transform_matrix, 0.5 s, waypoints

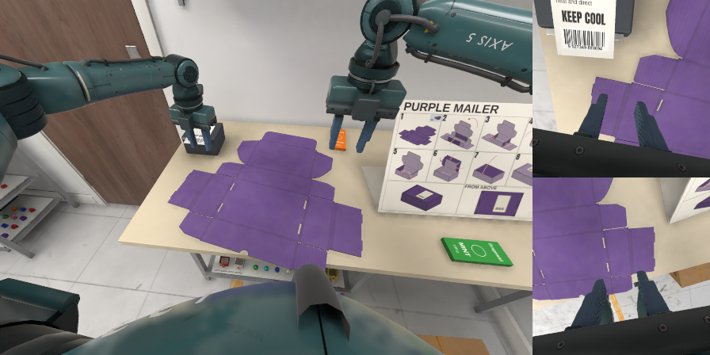R 474 -80 246, 0 0 -100, 0 -100 0, 43. L 572 302 117, 0 0 -100, -9 -100 0, 37. Base. Head 11 46. Camera 108 15 502, 68 13 -72, 19 -98 0
right matrix: 1.000 -0.001 0.002 0.474 -0.001 -1.000 0.000 -0.080 0.002 0.000 -1.000 0.246; gripper: 0.043
left matrix: 0.996 -0.094 -0.002 0.572 -0.094 -0.996 0.001 0.302 -0.002 -0.001 -1.000 0.117; gripper: 0.037
base: 0.000 0.000 0.000
head: 0.187 0.803

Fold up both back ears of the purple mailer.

right gripper: 0.000
left matrix: 0.993 -0.117 0.007 0.596 -0.117 -0.993 0.003 0.301 0.006 -0.004 -1.000 0.079; gripper: 0.000
head: 0.186 0.800
